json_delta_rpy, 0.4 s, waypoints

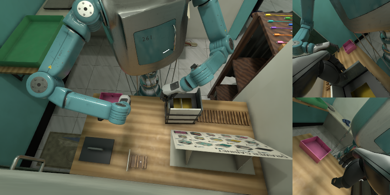R 275 -244 164, 0 0 -100, -90 44 0, 48, tips 15 15 124, 21 78 125, 4 78 125. L 329 -32 208, 0 -5 -100, 36 93 -4, 2, tips 15 -36 124, 22 -52 125, 4 -54 125. Base. Camera 631 -242 878, -46 15 -88, 40 91 -6

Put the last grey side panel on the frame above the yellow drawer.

{"right": {"position": {"x": 0.2, "y": -0.4, "z": 0.2}, "thumb": {"thumb_x": 0.1, "thumb_y": 0.1, "thumb_z": 0.0}, "index": {"index_x": 0.0, "index_y": -0.6, "index_z": 0.2}, "middle": {"middle_x": 0.1, "middle_y": -0.4, "middle_z": 0.0}}, "left": {"position": {"x": 4.3, "y": -2.7, "z": -5.7}, "rotation": {"roll": 1.1, "pitch": 2.2, "yaw": 0.0}, "grip": 0.00, "thumb": {"thumb_x": 0.9, "thumb_y": -14.9, "thumb_z": -5.4}, "index": {"index_x": -1.7, "index_y": 9.0, "index_z": -4.1}, "middle": {"middle_x": 0.4, "middle_y": 4.7, "middle_z": -2.4}}, "base": {"forward": 0.1, "left": 0.1, "turn_left": 0.0}}
